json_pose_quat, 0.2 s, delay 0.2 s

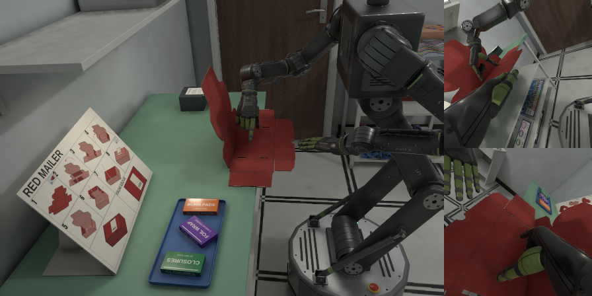R 404 -35 851, 1 1 -100, 7 100 1, 63, tips 29 -2 126, 16 108 123, 6 44 80, -11 41 72, -23 39 69. L 145 91 798, 16 -18 -97, -65 72 -24, 30, tips 56 -104 75, 27 -144 97, 4 -153 102, -18 -145 97, -40 -121 88. Base. Camera 308 1133 1517, 16 -83 -53, -99 -13 -8
{"right": {"position": [0.404, -0.035, 0.851], "rotation": [0.003, 0.036, 0.999, 0.004], "gripper": 0.063, "thumb": [0.029, -0.002, 0.126], "index": [0.016, 0.108, 0.123], "middle": [0.006, 0.044, 0.080], "ring": [-0.011, 0.041, 0.072], "little": [-0.023, 0.039, 0.069]}, "left": {"position": [0.145, 0.091, 0.798], "rotation": [0.046, -0.354, 0.927, -0.113], "gripper": 0.030, "thumb": [0.056, -0.104, 0.075], "index": [0.027, -0.144, 0.097], "middle": [0.004, -0.153, 0.102], "ring": [-0.018, -0.145, 0.097], "little": [-0.040, -0.121, 0.088]}, "base": [0.000, 0.000, 0.000]}

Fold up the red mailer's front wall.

{"right": {"gripper": 0.071, "thumb": [0.015, -0.012, 0.123], "index": [0.016, 0.106, 0.124], "middle": [0.006, 0.044, 0.074], "ring": [-0.010, 0.040, 0.066], "little": [-0.021, 0.039, 0.060]}, "left": {"thumb": [0.055, -0.104, 0.074], "middle": [0.005, -0.153, 0.103], "ring": [-0.018, -0.145, 0.098], "little": [-0.040, -0.123, 0.085]}}
